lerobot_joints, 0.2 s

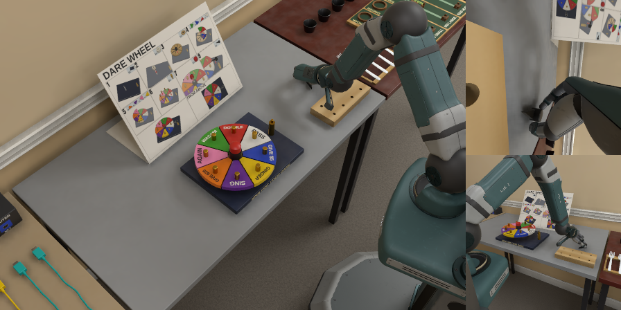R joints 36 45 113 -36 -57, 544 -382 20, 11 -70 -70, 99 10 5, 17, tips 15 24 124, 16 69 125, 7 44 74. Torso joints 566. Base. Camera 158 861 1224, 29 -55 -78, -88 -47 -1
{"j1.pos": 36.5, "j2.pos": 44.6, "j3.pos": 112.9, "j4.pos": -35.6, "j5.pos": -56.7, "grip.pos": 18, "thumb_x.pos": 15.2, "thumb_y.pos": 24.2, "thumb_z.pos": 124.0, "index_x.pos": 15.6, "index_y.pos": 69.3, "index_z.pos": 125.2, "middle_x.pos": 6.6, "middle_y.pos": 43.7, "middle_z.pos": 73.7, "t1.pos": 566.2, "forward.pos": 0.0, "left.pos": 0.0, "turn_left.pos": 0.0}

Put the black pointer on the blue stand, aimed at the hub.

{"j1.pos": 36.5, "j2.pos": 44.6, "j3.pos": 113.0, "j4.pos": -35.7, "j5.pos": -56.7, "grip.pos": 13, "thumb_x.pos": 15.1, "thumb_y.pos": 26.3, "thumb_z.pos": 124.0, "index_x.pos": 15.6, "index_y.pos": 65.2, "index_z.pos": 125.2, "middle_x.pos": 6.6, "middle_y.pos": 43.4, "middle_z.pos": 72.9, "t1.pos": 566.2, "forward.pos": 0.0, "left.pos": 0.0, "turn_left.pos": 0.0}
